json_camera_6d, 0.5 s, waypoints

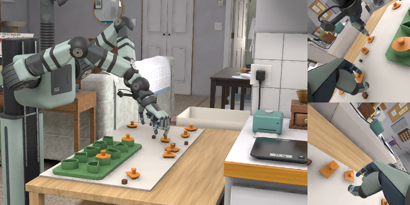R 27 119 1825, -3 98 19, 78 14 -61, 17, tips 13 18 104, 13 60 105, 5 36 62, -8 33 55. L -29 87 2011, -3 99 15, -83 -10 54, 15, tips 13 -20 104, 13 -59 106, 6 -36 62, -9 -33 55. Base. Camera 1305, 2 -98 -18
{"right": {"position": [0.027, 0.119, 1.825], "rotation": [0.625, -0.132, 0.770, 0.780, 0.140, -0.609], "gripper": 0.017, "thumb": [0.013, 0.018, 0.104], "index": [0.013, 0.060, 0.105], "middle": [0.005, 0.036, 0.062], "ring": [-0.008, 0.033, 0.055]}, "left": {"position": [-0.029, 0.087, 2.011], "rotation": [-0.552, 0.110, -0.827, -0.834, -0.104, 0.542], "gripper": 0.015, "thumb": [0.013, -0.020, 0.104], "index": [0.013, -0.059, 0.106], "middle": [0.006, -0.036, 0.062], "ring": [-0.009, -0.033, 0.055]}, "base": [0.000, 0.000, 0.000]}

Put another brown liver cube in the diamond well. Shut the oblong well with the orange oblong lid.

{"right": {"position": [0.071, 0.137, 1.869], "rotation": [0.549, -0.136, 0.825, 0.835, 0.120, -0.536], "gripper": 0.018, "thumb": [0.013, 0.018, 0.104], "index": [0.013, 0.060, 0.105], "middle": [0.005, 0.037, 0.063], "ring": [-0.008, 0.033, 0.055]}, "left": {"position": [-0.002, 0.112, 2.061], "rotation": [-0.355, 0.157, -0.922, -0.935, -0.084, 0.346], "gripper": 0.015, "thumb": [0.012, -0.019, 0.104], "index": [0.012, -0.059, 0.106], "middle": [0.006, -0.036, 0.062], "ring": [-0.009, -0.033, 0.055]}, "base": [0.000, 0.000, 0.000]}
